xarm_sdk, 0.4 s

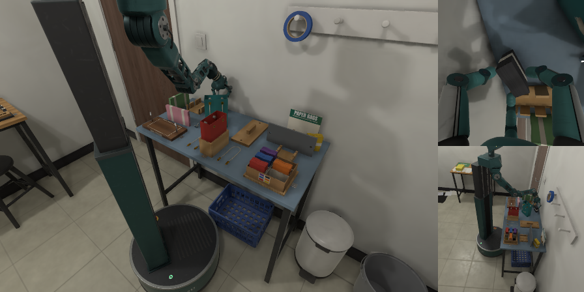R 504 385 90, 12 14 -98, -97 22 -9, 59, tips 0 -38 153, 32 19 152, -33 19 153. Base. Camera -41 -739 680, 34 72 -61, 90 -44 -2
arm.set_servo_cartesian([504.2, 385.3, 90.2, -174.6, 9.3, -101.7])
arm.set_gripper_position(337)
arm.move_thumb(0.0, -37.7, 152.7)
arm.move_index(32.4, 18.7, 152.3)
arm.move_middle(-32.6, 18.8, 152.6)
base.move(0.0, 0.0, 0.0)

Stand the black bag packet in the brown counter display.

arm.set_servo_cartesian([503.5, 384.4, 90.6, -174.8, 8.7, -101.8])
arm.set_gripper_position(291)
arm.move_thumb(0.0, -31.7, 152.7)
arm.move_index(27.9, 16.2, 152.3)
arm.move_middle(-27.6, 15.9, 152.6)
